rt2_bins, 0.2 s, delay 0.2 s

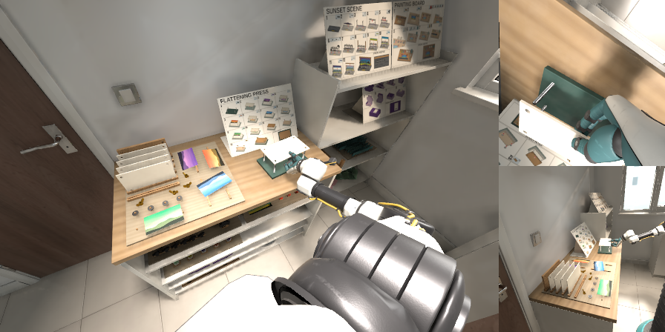R 434 -630 91, 93 -38 -1, -3 -3 -100, 0, tips 16 41 125, 22 54 126, 9 53 125, -10 43 56, -22 42 51. Base. Head -40 46. Camera 53 -58 707, 53 -44 -72, -64 -77 0

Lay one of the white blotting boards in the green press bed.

0 128 128 122 130 127 128 255 128 128 128 128 128 128 128 128 128 128 128 128 128 128 128 128 128 128 128 128
